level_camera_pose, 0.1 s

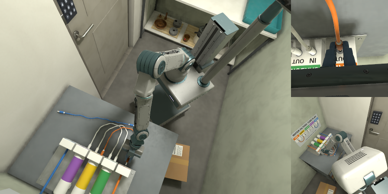R -8 956 -15, -27 75 -60, 92 1 -40, 13. Base. Camera 1004, 9 93 36, 100 -10 0
R498739246473575440592501460013 B500500500

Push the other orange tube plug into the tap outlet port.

R497739245473575440592501460000
